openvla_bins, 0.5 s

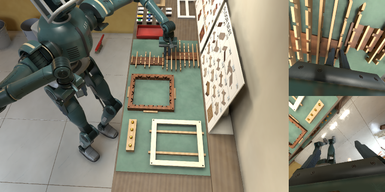R -289 27 1090, 2 62 79, -55 67 -51, 110. L 149 -277 1696, 2 61 79, -100 -3 5, 15. Base. Camera 2057, -2 -62 -79

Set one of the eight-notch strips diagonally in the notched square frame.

128 128 128 128 128 128 255 128 124 123 128 128 128 0 128 128 128
